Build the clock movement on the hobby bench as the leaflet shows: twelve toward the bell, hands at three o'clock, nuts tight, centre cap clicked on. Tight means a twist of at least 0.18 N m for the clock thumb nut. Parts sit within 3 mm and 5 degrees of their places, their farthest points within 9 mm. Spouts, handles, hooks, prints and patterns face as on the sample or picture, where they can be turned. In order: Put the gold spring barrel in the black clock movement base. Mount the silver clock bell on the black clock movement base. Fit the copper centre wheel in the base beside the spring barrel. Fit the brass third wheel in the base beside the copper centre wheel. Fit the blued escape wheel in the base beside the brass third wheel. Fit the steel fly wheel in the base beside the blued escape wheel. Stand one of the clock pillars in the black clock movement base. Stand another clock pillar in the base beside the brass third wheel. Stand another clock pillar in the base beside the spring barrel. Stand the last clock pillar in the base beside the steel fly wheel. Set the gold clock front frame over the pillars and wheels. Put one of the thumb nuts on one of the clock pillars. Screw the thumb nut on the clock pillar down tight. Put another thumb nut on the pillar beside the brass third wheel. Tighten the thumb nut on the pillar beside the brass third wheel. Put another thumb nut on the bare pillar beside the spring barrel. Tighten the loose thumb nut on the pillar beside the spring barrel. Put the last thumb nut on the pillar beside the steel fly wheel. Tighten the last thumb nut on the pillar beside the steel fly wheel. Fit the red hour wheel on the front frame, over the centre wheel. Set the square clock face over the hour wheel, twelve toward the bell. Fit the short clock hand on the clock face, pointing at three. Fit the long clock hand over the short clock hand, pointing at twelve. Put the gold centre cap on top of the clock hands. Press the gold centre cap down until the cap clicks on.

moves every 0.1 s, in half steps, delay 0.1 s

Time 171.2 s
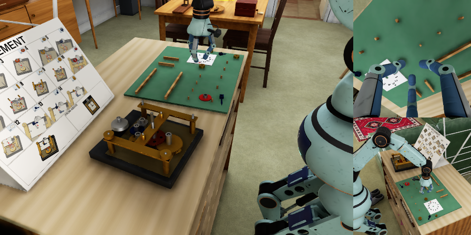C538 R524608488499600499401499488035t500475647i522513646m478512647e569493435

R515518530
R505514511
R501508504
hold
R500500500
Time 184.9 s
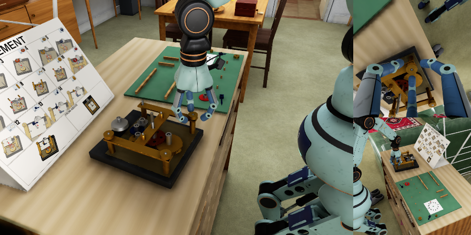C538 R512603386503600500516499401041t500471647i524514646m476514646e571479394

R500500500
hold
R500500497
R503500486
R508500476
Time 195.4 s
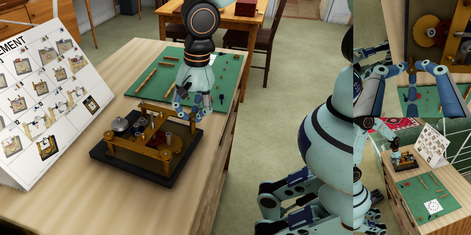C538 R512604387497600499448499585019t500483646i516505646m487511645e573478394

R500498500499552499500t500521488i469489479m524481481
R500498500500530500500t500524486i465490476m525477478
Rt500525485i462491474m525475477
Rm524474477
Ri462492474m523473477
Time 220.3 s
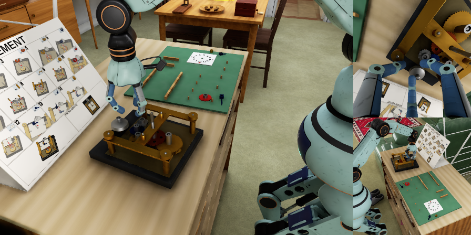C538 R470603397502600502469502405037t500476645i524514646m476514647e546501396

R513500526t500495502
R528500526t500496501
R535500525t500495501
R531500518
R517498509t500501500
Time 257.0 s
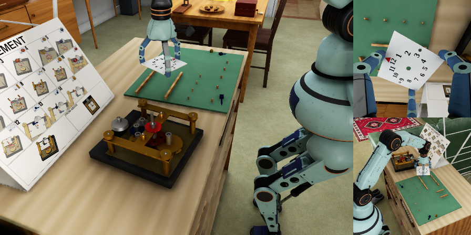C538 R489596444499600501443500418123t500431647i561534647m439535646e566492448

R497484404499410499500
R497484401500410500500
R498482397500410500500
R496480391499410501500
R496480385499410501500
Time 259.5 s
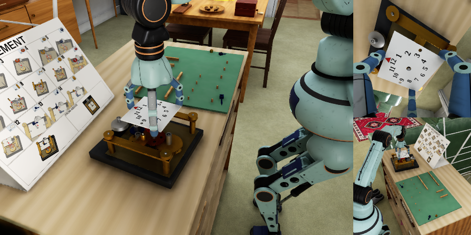C538 R487595377500600502589501455123t500431647i560535647m439535646e560507417

R500524500
R500532500
R500528500
R500518500
hold
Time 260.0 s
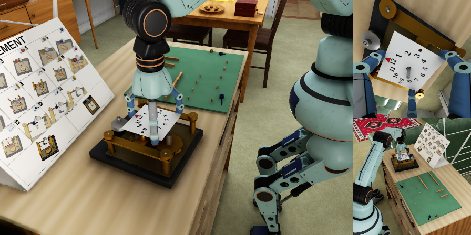C538 R487602377500600502589501455123t500431647i560535646m439535646e558509416

Rt500502500m514496502
hold
R500500500
Ri491498502m510497502
Rt500501501i497499501m503499501
Rt500499500i501501500m499501500
Rt500497500i503501500m497502500
Rt500495500i504502500m496502500
Rt500495500i504502500m496502500
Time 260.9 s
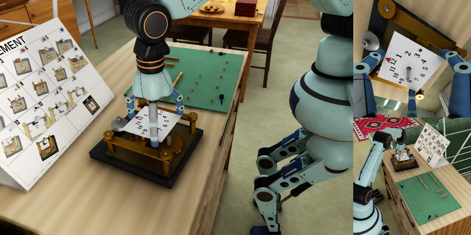C538 R487602377500600502589501455131t500428647i564536647m436537646e558509417

Rm498501500
Ri500501500
Rm501500500
R500496500
R500490500
R500480500
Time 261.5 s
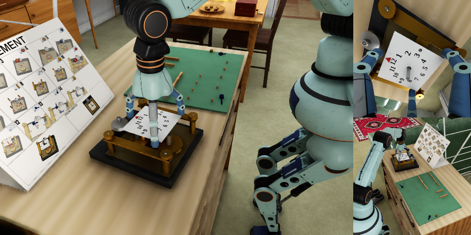C538 R487601377500600502589501455135t500424647i565538647m434538646e558509417

R500472500
R500468500
R500468500
R500480500
R500492500
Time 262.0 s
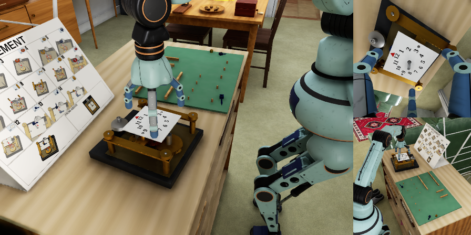C538 R487594377500600502589501455135t500424647i565538647m435538646e560507417

hold
hold
R504488510500502500500t500505499i495497500m506497500
R511478523t500512499i490494500m511494500
R524482554500506500500t500511500i490494500m511494500
R536494587500508500500t500508500i490494500m511494500
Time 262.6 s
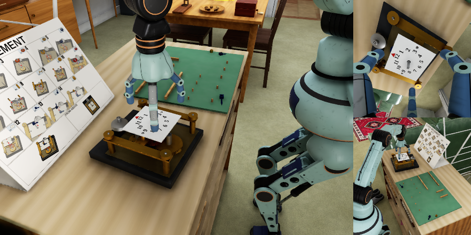C538 R489591381500600502589501454119t500433646i558534647m442534646e563501421

R545506609500512500500t500505500i490494500m511493500
R551514620500514500500t500504500i490494500m511493500
R553516623501516499500t500506500i490494500m511494500
R553514623501518499500t500508500i490494500m511494500
R552516624500518500500t500509500i490494500m511494500
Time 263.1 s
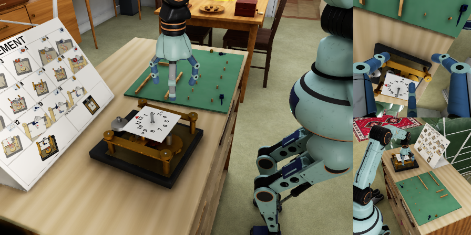C538 R502593412500600501582501443089t500442647i544526647m458524646e574486438

R552516624500518500500t500509500i490494500m510494500
R553516623501520499500t500509500i490494500m510494500
R553516626501522499500t500511500i490494500m510494500
R552516624501522499500t500512500i490494500m510494500
R552516624501522499500t500512500i490494500m510494500
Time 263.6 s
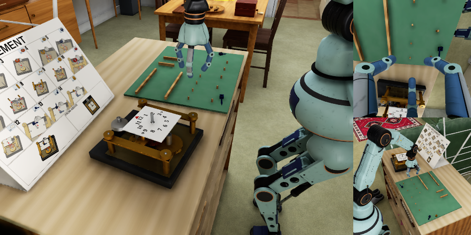C538 R517598446500600500570500428056t500457647i529517647m473516646e584479452

R552518624501522499500t500512500i490494500m504498500
R552518624503520500500t500512500i495497500m504498500
R552516624503520500500t500512500i496497500m503498500
R552516624501520499500t500502499i496498499m504498499
R552516624500518500500t500504498i491495497m509495497
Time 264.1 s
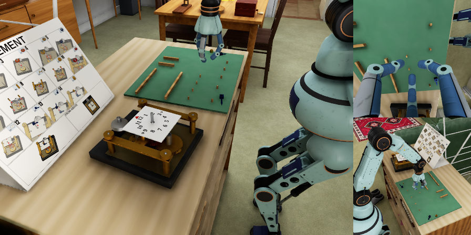C538 R531603480500600500554500416030t500476647i519511647m481511646e589478462

R553518626501518499500t500502500i498499500m501499500
R552518627503516500500t500506499i496498498m503498498
R549518624503514500500t500506499i496498498m504498498
R547518613501512499500t500499501i502501501m499501501
R539518596501510499500t500501500i499499500m502499500
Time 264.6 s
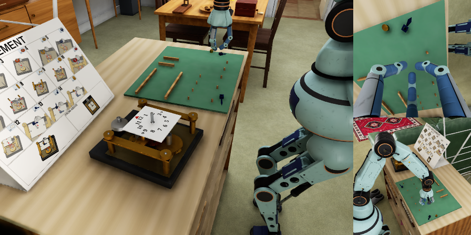C538 R546607513500600499541500409016t500481645i512507644m487507644e590481476

R525518564t500499501i505503502m495503502
R513520534501502499500t500500501m496502502
R505514514
R501508507i502501501m498501501
hold
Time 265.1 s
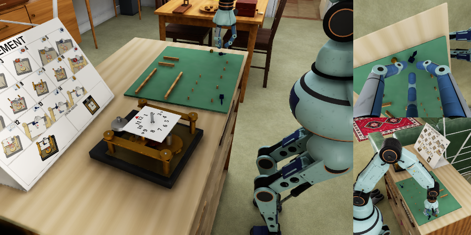C538 R551612525500600499537499407024t500480647i517510646m483510647e589484482

hold
hold
hold
R501512499501502501500
R501524499
R501534499
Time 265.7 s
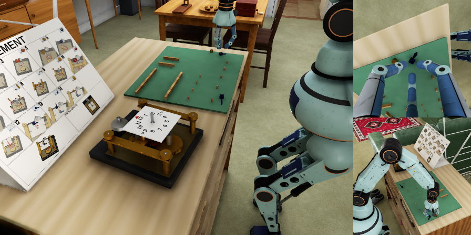C538 R551614525500600500536500407025t500480647i518510647m482510647e588485483

R500536500
R500530500
R500520500
hold
R500504500
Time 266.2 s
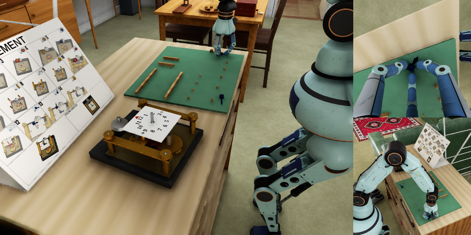C538 R551621525500600500536500407025t500480647i517510647m482510647e585488486

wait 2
Rt500506500i496498500m504498500
hold
Rt500506500m505497500
Rt500502500m502499500
Rt500504498i496497498m505497498
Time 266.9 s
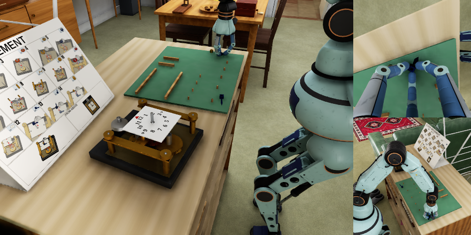C538 R551621525500600500536501407017t500485647i514508647m486509647e585488486

Rt500506497i493496496m507496496
R500498500
R500484500
R496468490
R488456470499498501500
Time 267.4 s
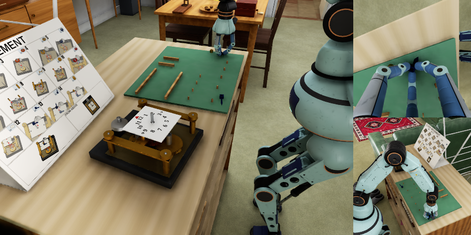C538 R551619525500600500536500407013t500487646i513507646m487507646e586486484

R475456441499494501500
R460464411500490500500
R450472393500486500500
R448476381499484499500
R446478380499484499500
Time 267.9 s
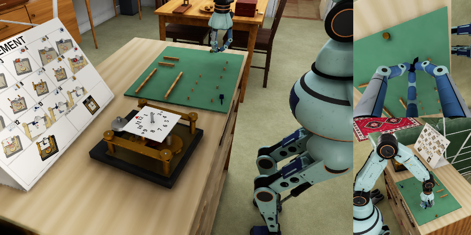C538 R542609504499600501544501410013t500487646i513507646m487507646e588480470

R446478380497482500500
R445478378499482501500
R447478377499480501500
R448478378497480500500
R445478378497478500500
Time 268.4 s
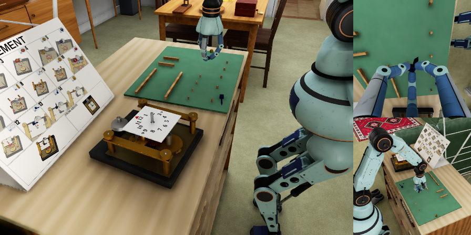C538 R529603475499600501557501418013t500487646i513507646m487507646e587478460

R445480378497478500500
R446480380497478500500
R446480380499478499500
R445478378500478500500
R445480378499478501500
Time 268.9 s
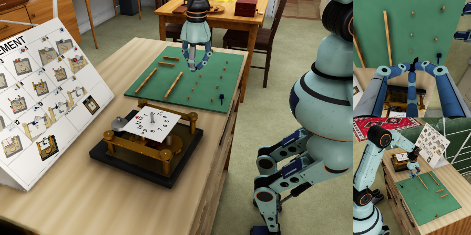C538 R514597442500600501573500431013t500487646i513507646m487507646e582480449

R446480380497480500500
R448478381497482500500
R446478380497482500500
R446480380499482501500
R446480380499484501500
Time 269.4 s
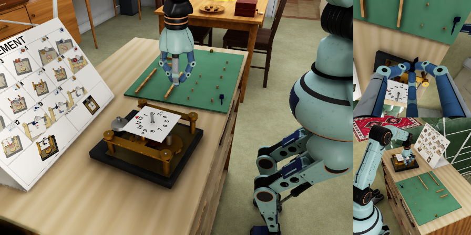C538 R498591406500600501585500447013t500487646i513507646m487507646e569491432

R449480386499486501500
R456486398499488501500
R467494424499492501500i493497497m506498498
R479506454
R489510477
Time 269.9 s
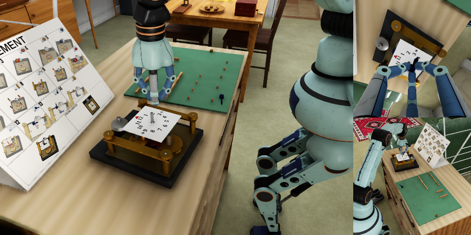C538 R487587380500600501590500457013t500487646i513508646m487507646e561505419

R496508490
R497504497
hold
hold
hold
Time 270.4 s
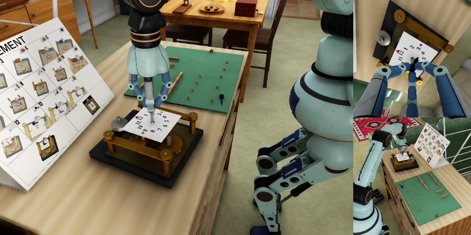C538 R486589378499600500590501456013t500487646i513508646m487508646e560506418

R500506500499502499500
R500512500497506497500
R500514500499506499500
R500514500499504499500
R500512500
R500510500500502500500
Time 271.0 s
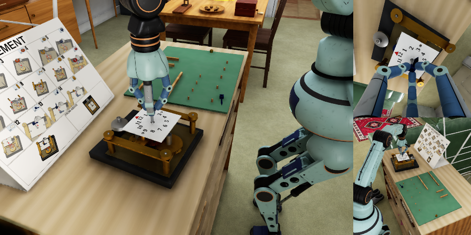C538 R486592378501600499588498453013t500487646i513508646m487508646e559507418

R500506500
hold
hold
Rt500509496i486493493m514494493
Rt500516491i477488485m523489485
Rt500520488i472485480m527486480
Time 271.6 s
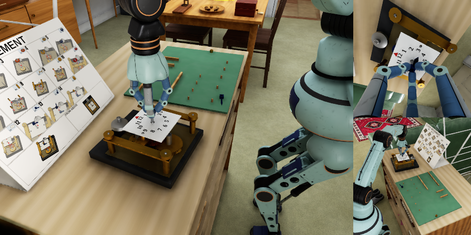C538 R486593378501600499588499452012t500488646i513508646m488507646e559508418

Rt500520488m527486480
R500502500t500519489i472485479
R500508500
R501514499t500515491i473484480m528488480
R501522499
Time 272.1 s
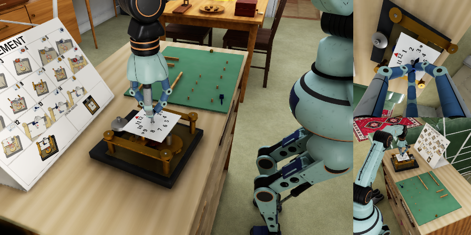C538 R485594378501600499588499452008t500492643i512508646m488505645e559508418

R501530499
R503538500t500516490i474484480m526487481
R501544499
R503548497
hold
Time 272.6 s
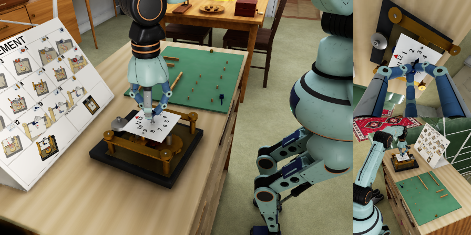C538 R485597378500600498588499453008t500491644i511508644m487501644e558509418

R503518497
R503504497
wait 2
R503506497t500518489i475484482m526491483
R503510497
R503514497
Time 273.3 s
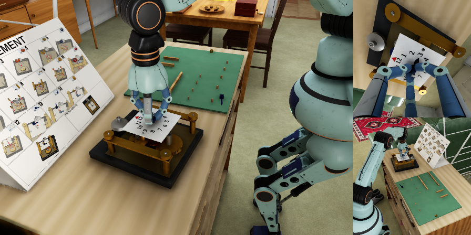C538 R485599378501600499588498453008t500490644i511508644m487501644e557510418

R503518497
R503520497
hold
R503508497
R503498497
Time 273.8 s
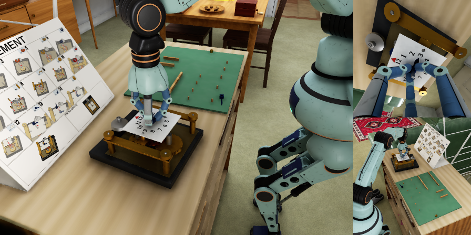C538 R485600378501600499588499453008t500490644i511508644m487501644e557510418

hold
R503498497
hold
hold
Rt500509495i486491492m514495492
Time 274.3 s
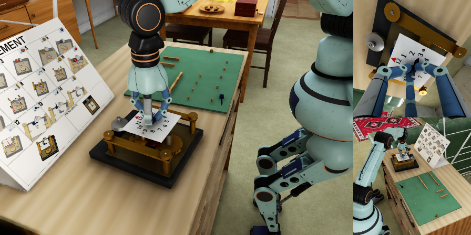C538 R485600378501600499588498453008t500490644i512508645m488501644e557510418

Rt500499500i499500500m501500500
Rt500498500i502501500m498501500
Rt500497500i503503500m497502500
hold
hold
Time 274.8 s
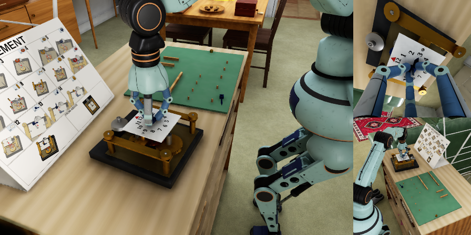C538 R486600378501600499588498453015t500486645i514510645m485502645e558510418

Rm499501500
Rt500500499i499499500
R500492500
R500476500500502500500
R508460509500514500500
R522450523500534500500t500497501i501500500m499503500
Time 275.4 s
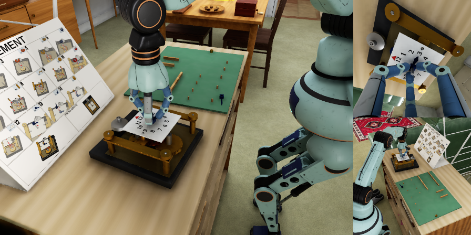C538 R486596378501600499587499451016t500486644i514510645m484503645e559507418

R539456543501552499500t500496502i503500501m499505501
R554476559500566497500t500495502m499506501
R559498565500578497500m499504501
R558512567501584499500t500498501i502501501m499503501
R558518564501586499500
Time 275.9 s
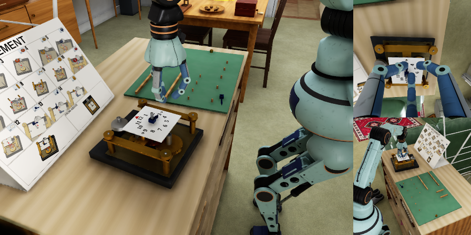C538 R497589390501600498553498415022t500481646i516510646m483509646e568494427

R555522561500588497500t500499501
R552524558500588497500
R549524558501588499500
R550524555501588499500
R550524555500588497500
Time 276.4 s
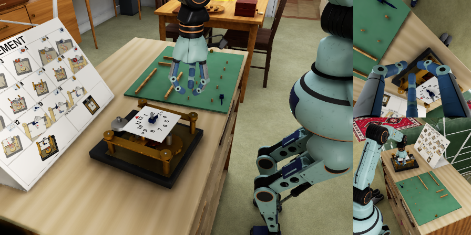C538 R513596408499600499466498406025t500480647i518510646m482510646e579483437

R551524556500586497500
R554526559501586499500
R556528562501588499500
R559528565501588499500
R561530567501580499500
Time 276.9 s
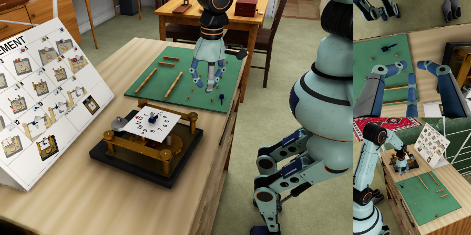C538 R527603424499600499408499461025t500480647i518510646m482510646e586478444

R558532564501568499500
R545530551501552499500
R526526530501530499500
R512520513501514499500
R506512506
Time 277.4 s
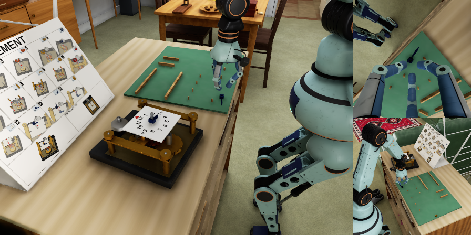C538 R539611437500600500400500509025t500480647i518510646m482510646e588477448

R503506503500502500500
hold
hold
hold
hold
R499510499
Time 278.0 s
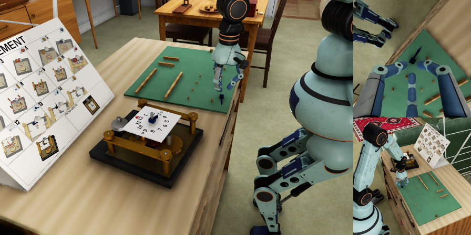C538 R540612437500600500401500510025t500480647i518510646m482510646e587477448

R497522500
R497532500
R497536500
R499528499
R499518499
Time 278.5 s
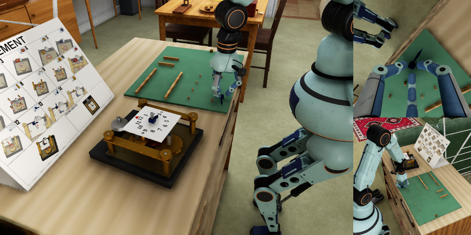C538 R539620437500600500401500510025t500480647i518510646m482510646e580481447

R500510500
hold
hold
Rt500505500i496497500m504498500
hold
R500502500500500500500t500505500i496497500m504498500
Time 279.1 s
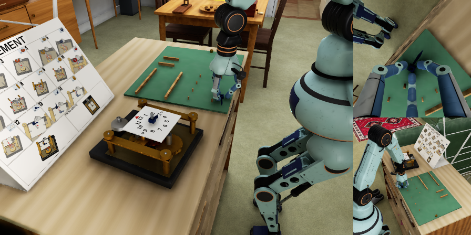C538 R539621437500600500401500510021t500482647i516509647m484509647e580482447

Rt500504500i496498500m504498500
Rt500504498i496498498m504498498
Rt500505497i493496496m507496496
R500494500
R500482500m506497497
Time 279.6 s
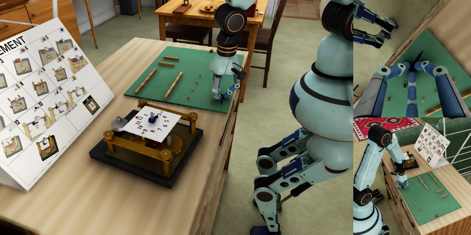C538 R539621437500600500401500510013t500486646i513507646m487507646e580482447

R493468493500506500500
R481454480500518500500
R463448458500534500500
R442450436499552499500
R428456422499568499500
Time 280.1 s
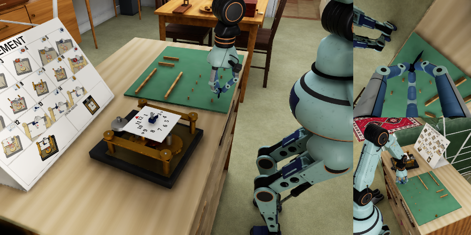C538 R533610431500600500404500529013t500486646i513507646m487507646e584479444

R423460413499582499500
R424462415500588500500
R427464420500588500500
R427466420499590501500
R426466419499590501500
